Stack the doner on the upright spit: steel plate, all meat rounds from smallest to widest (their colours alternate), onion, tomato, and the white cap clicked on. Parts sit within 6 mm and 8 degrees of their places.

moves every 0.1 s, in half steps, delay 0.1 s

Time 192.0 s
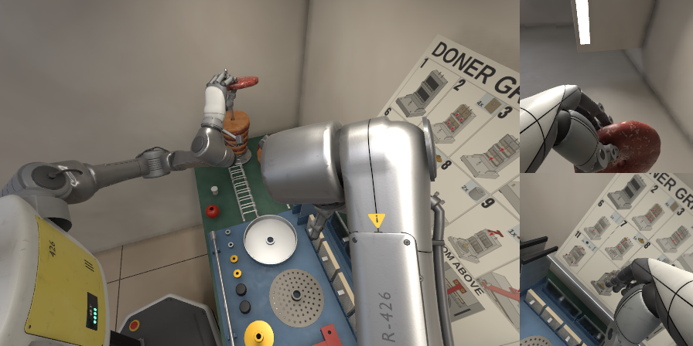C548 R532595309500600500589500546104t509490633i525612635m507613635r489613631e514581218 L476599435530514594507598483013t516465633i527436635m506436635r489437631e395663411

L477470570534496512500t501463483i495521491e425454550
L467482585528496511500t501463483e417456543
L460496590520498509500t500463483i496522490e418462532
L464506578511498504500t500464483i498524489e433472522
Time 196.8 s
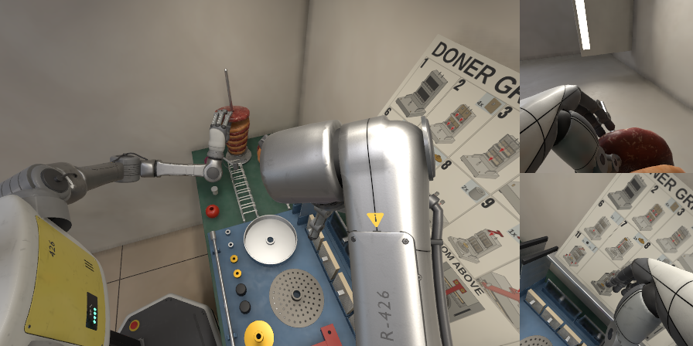C548 R532595309500600500589500546104t509490633i525612635m507613635r489613631e514581218 L464651460527489596500599511034t514476634i526426635m506427636r488426631e364669412

L489510462
L487506457500500500500
L484504446t501496500
L490500449495502504500t500500499i500496500m500496500r500497500
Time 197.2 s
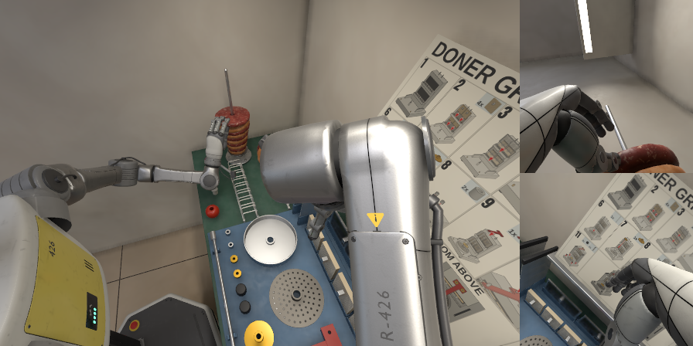C548 R532595309500600500589500546104t509490633i525612635m507613635r489613631e514581218 L461653451527490596500599511031t515473634i525426636m507426636r488426631e362672409

L501498464486506513500t499507500i500493500m500493500r500493500
L513498484479510521500t498511500i500491500m500490500r500491500
L521496500476512523500t499508500e485482515
L522498510476514523500
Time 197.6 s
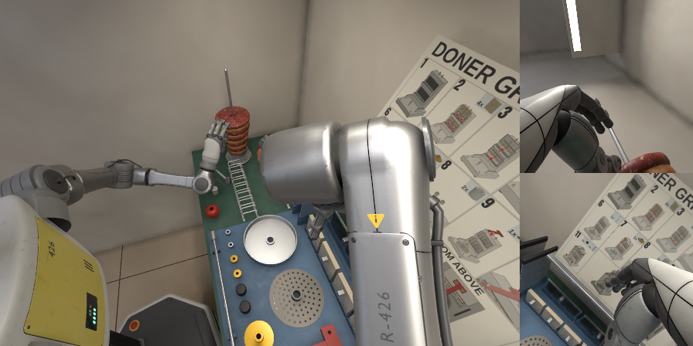C548 R532595309500600500589500546104t509490633i525612635m507613635r489613631e514581219 L463654445532504595489599499045t514480634i525419636m507418636r488418631e358673408

L523498513475514525500
L525498512475512525500
L529496509476512523500
L530496508476512523500
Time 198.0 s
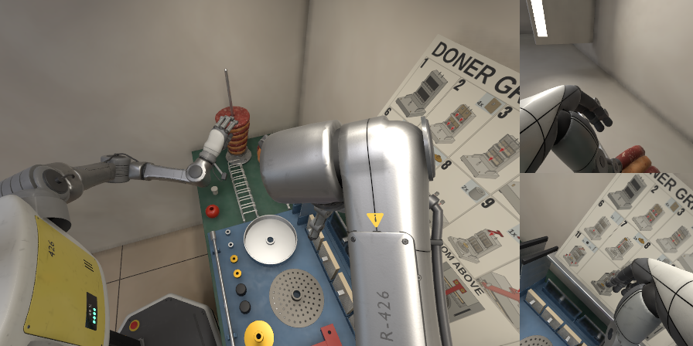C548 R532595309500600500589500546104t509490633i525612635m507613635r489613631e514581219 L469655448537528588470594483049t513482634i525417636m507416636r488416631e355668412

L533498507475512525500e514472524
L534498505475514525500
L537498502473514524500
L538498501473512524500
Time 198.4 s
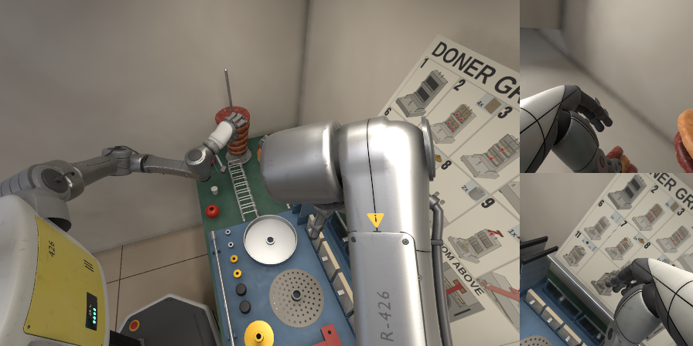C548 R532595309500600500589500546104t509490633i525612635m507613635r489613631e514581219 L477657449538551577451582470049t513482634i525417636m507416636r488416631e358663416

L543498496476512523500
L547500494476512523500
L549500490475512525500e554460523
L553500486475512525500e561458522
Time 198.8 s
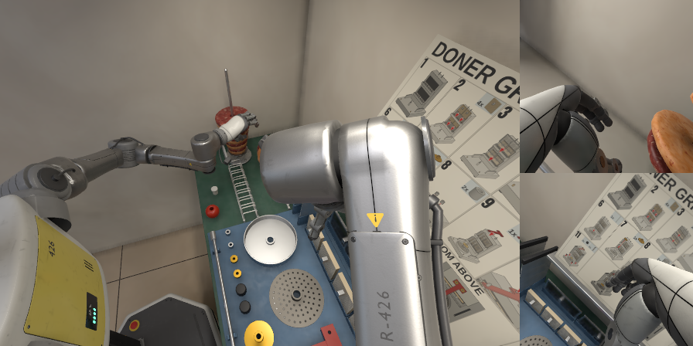C548 R532595309500600500589500546104t509490633i525612635m507613635r489613631e514581218 L486658448533571562434565461049t513482634i525417636m507416636r488416631e366657421

L558502482473512524500e569462515
L563504478473512524500e576466508
L566504472476512523500e580466503
L565504470476512523500
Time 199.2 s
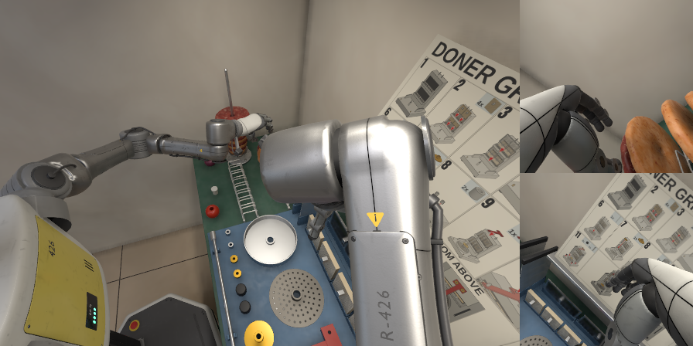C548 R532594309500600500589500546104t509490633i525612635m507613635r489613631e514581218 L499660443523586545420543457049t513482634i525417636m507416636r488416631e380648424

L563506469473512524500
L560504467474512522500
L556506465474512522500
L552508465476512523500
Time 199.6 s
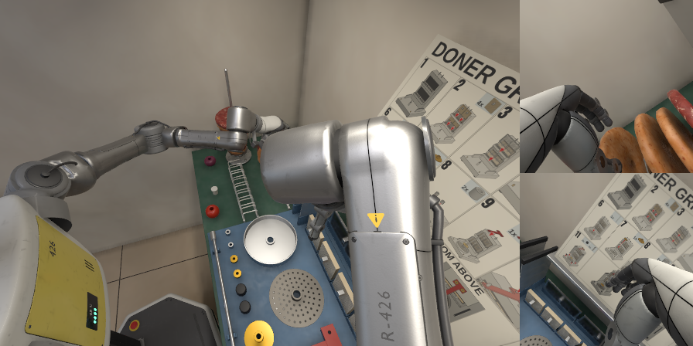C548 R532595309500600500589500546104t509490633i525612635m507613635r489613631e514581218 L513663436509596526411519459049t513482634i525417636m507416636r488416631e397641423

L547508464476512523500
L545508463474512522500
L541508463476512523500
L534508464477512521500
